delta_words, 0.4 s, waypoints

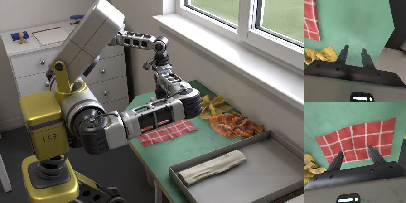R 13 829 1249, 0 100 0, -90 0 -43, 75. L 8 783 1472, 0 100 0, -43 0 90, 40. Base. Camera 875, -3 50 86, 100 5 0

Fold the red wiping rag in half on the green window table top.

R left 1 down 31 near 1 tipaway 0 L right 0 B500500500
